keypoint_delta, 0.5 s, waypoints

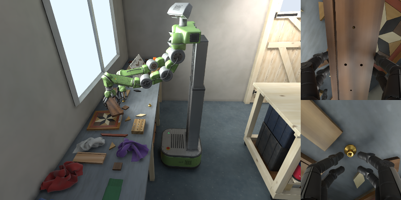R -321 872 1500, -11 99 -10, 66 0 -75, 29, tips 19 -23 146, 18 22 146, -18 22 146, -18 -23 147. L -365 804 1290, 0 100 0, -89 0 -45, 88, tips 18 53 147, 18 -51 147, -18 -51 147, -18 53 146. Base. Camera 1729, -2 51 86, 100 5 0

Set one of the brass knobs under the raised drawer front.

R500511500503500497497500504t500501500i500499500m500500500r500502500 L500499500514499507487499493t500471498i500547490m500548490r500449490 B500500500
